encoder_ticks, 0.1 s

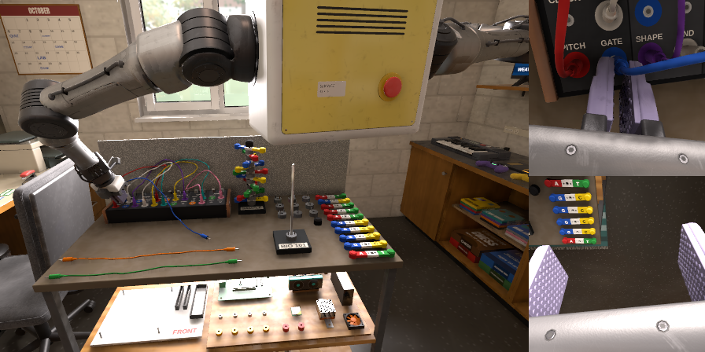R joints 124 84 -112 125 99 -98 40, 366 -420 471, 0 0 -100, 0 -100 0, 94. L joints 53 66 -92 66 121 -27 -50, 509 561 99, 44 -22 -87, -43 -90 1, 9. Torso joints 509. Camera -514 268 528, 91 -23 -36, -25 -97 -1
3461,3008,773,3466,3179,933,2505,94,2645,2801,1000,2794,3425,1737,1480,9,509

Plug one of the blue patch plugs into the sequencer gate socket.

3461,3008,773,3466,3179,933,2505,94,2637,2796,1006,2785,3432,1738,1470,0,509
